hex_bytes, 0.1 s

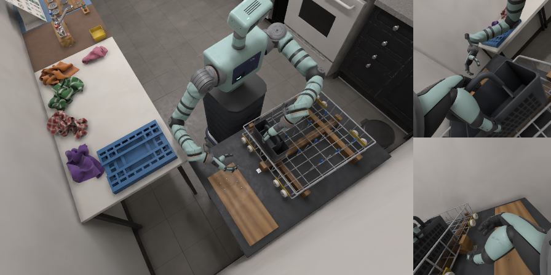R 32 1096 408, 84 36 40, 38 13 -92, 44, tips 13 11 104, 20 68 105, 5 68 105. L 222 1056 513, -3 100 0, 87 3 50, 70, tips 13 2 104, 20 -81 105, 5 -81 106. Base. Camera 2101, -9 89 44, 100 10 0

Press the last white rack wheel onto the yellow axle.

8008008008008008007118008008008008008008008008008037FF873800800800503800800800800800800800800800800800800
